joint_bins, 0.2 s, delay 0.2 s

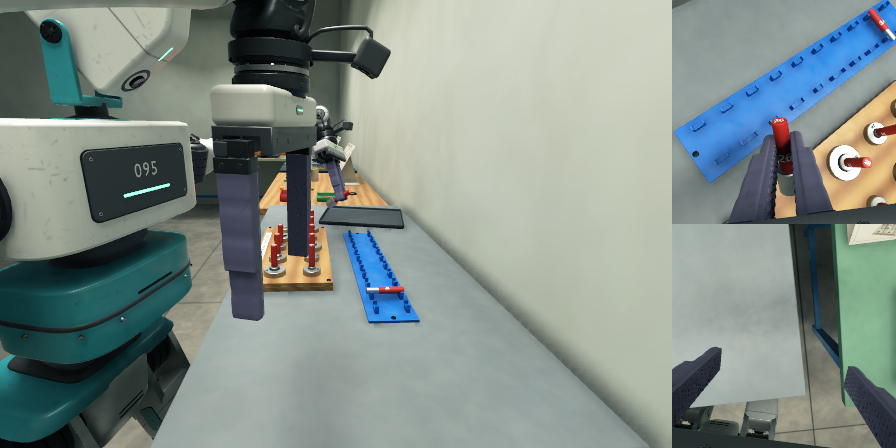R joints 120 37 -91 98 116 -103 64, 420 -160 226, 0 0 -100, 0 -100 0, 128. L joints 76 104 -61 92 -63 88 -20, 363 535 155, 34 -33 -88, -25 -93 26, 14. Torso joints 334. Base. Camera 534 -454 367, -18 94 -29, 98 19 2

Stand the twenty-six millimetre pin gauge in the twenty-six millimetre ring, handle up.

128 128 128 128 128 128 128 255 141 149 108 135 152 123 92 16 128 128 128 128
